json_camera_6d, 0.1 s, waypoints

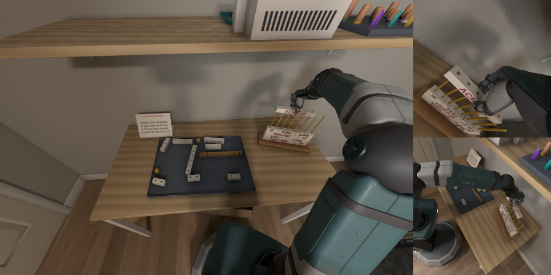R 438 -138 681, 14 66 74, 20 -75 63, 20, tips 13 29 124, 23 64 125, 7 64 125. Base. Head 26 49. Camera 1437, 0 -66 -75
{"arm": {"position": [0.438, -0.138, 0.681], "rotation": [-0.970, -0.056, 0.238, 0.198, -0.753, 0.628], "gripper": 0.020, "thumb": [0.013, 0.029, 0.124], "index": [0.023, 0.064, 0.125], "middle": [0.007, 0.064, 0.125]}, "base": [0.000, 0.000, 0.000], "head": [0.445, 0.848]}

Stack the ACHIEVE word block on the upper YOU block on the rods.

{"arm": {"position": [0.439, -0.134, 0.685], "rotation": [-0.971, -0.048, 0.235, 0.190, -0.752, 0.631], "gripper": 0.005, "thumb": [0.014, 0.038, 0.122], "index": [0.024, 0.059, 0.124], "middle": [0.007, 0.059, 0.124]}, "base": [0.000, 0.000, 0.000], "head": [0.446, 0.848]}
